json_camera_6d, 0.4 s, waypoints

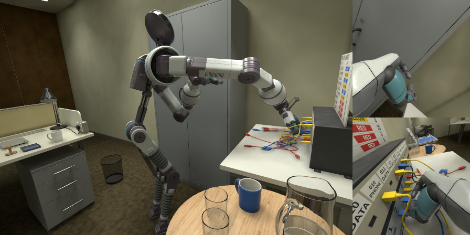R 786 100 1076, 57 78 -26, -71 30 -64, 0, tips 23 43 134, 27 71 136, 9 54 91. L 355 -266 1337, 96 27 5, -2 24 -97, 7, tips 24 -39 133, 27 -78 135, 9 -54 93. Base. Camera 1251, -7 -97 -24
{"right": {"position": [0.786, 0.100, 1.076], "rotation": [0.424, -0.546, -0.723, -0.706, 0.301, -0.641], "gripper": 0.000, "thumb": [0.023, 0.043, 0.134], "index": [0.027, 0.071, 0.136], "middle": [0.009, 0.054, 0.091]}, "left": {"position": [0.355, -0.266, 1.337], "rotation": [0.271, -0.933, -0.238, -0.020, 0.241, -0.970], "gripper": 0.007, "thumb": [0.024, -0.039, 0.133], "index": [0.027, -0.078, 0.135], "middle": [0.009, -0.054, 0.093]}, "base": [0.000, 0.000, 0.000]}

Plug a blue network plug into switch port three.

{"right": {"position": [0.797, 0.099, 1.069], "rotation": [0.424, -0.546, -0.723, -0.705, 0.302, -0.642], "gripper": 0.000, "thumb": [0.027, 0.065, 0.123], "index": [0.031, 0.051, 0.124], "middle": [0.009, 0.054, 0.085]}, "left": {"position": [0.355, -0.266, 1.337], "rotation": [0.275, -0.931, -0.239, -0.019, 0.243, -0.970], "gripper": 0.007, "thumb": [0.024, -0.039, 0.133], "index": [0.027, -0.078, 0.135], "middle": [0.009, -0.054, 0.093]}, "base": [0.000, 0.000, 0.000]}
